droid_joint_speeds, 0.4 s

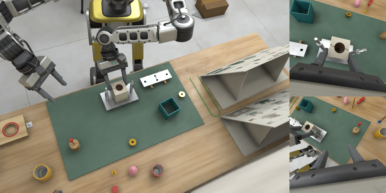R joints 90 57 -69 87 -76 83 -28, 526 -250 191, 26 46 -85, 87 -50 0, 64. L joints 97 3 -98 99 -117 96 113, 458 -33 87, 56 17 -81, 29 -96 0, 60. Torso joints 324. Base. Camera 949 -64 959, -44 14 -89, 12 99 10

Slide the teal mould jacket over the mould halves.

[0.00, 0.00, 0.00, 0.00, 0.00, 0.00, 0.00, 0.42, 0.01, -0.01, 0.01, -0.01, 0.02, 0.02, 0.00, 0.36, 0.000, 0.000, 0.000, 0.000]
